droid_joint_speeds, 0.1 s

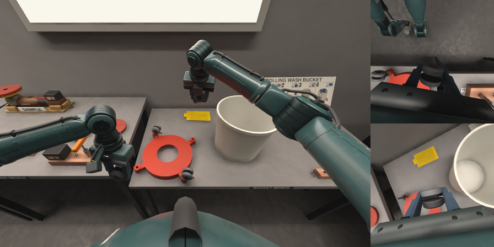R joints 80 9 -65 67 49 -96 61, 629 -60 316, 40 -9 -91, -22 -97 0, 47. L joints 66 54 -75 121 84 -99 -126, 340 215 199, -17 3 -98, 20 98 0, 47. Torso joints 394. Base. Head 0 42. Camera 113 0 629, 74 0 -67, 0 -100 0

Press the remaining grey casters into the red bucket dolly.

[-0.42, 0.03, -0.13, 0.01, -0.26, 0.37, 0.09, 0.66, -0.01, -0.32, -0.06, -0.71, -0.16, 0.08, -0.40, 0.66, 0.001, 0.000, 0.000, 0.00, 0.00, 0.00]
